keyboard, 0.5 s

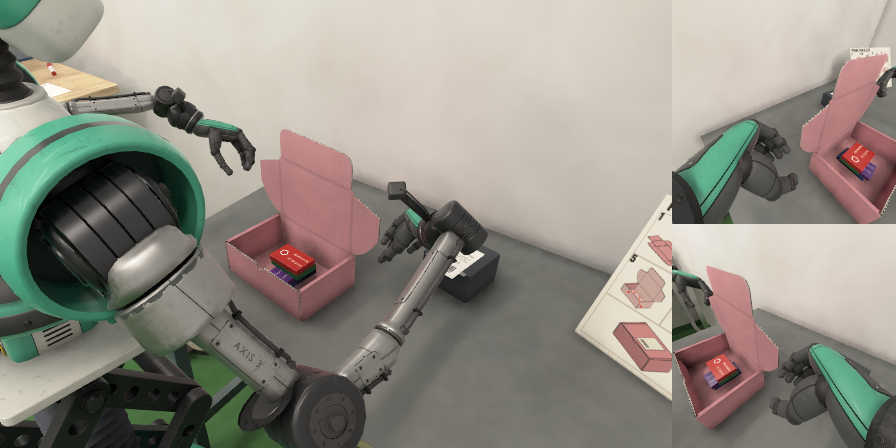R 93 560 740, -53 82 20, 28 -6 96, 30, tips 15 24 124, 21 69 126, 4 69 126, -13 70 122, -28 72 109. L -228 560 1057, 35 78 -52, -88 8 -47, 30, tips 15 -24 124, 21 -69 125, 4 -69 125, -13 -70 121, -27 -72 110. Base. Camera 1510, 0 56 83, 100 0 0

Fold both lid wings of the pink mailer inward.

R> d16 r8 w21 i2 e17 j11 L> d32 r7 s2 k9 q11 l1
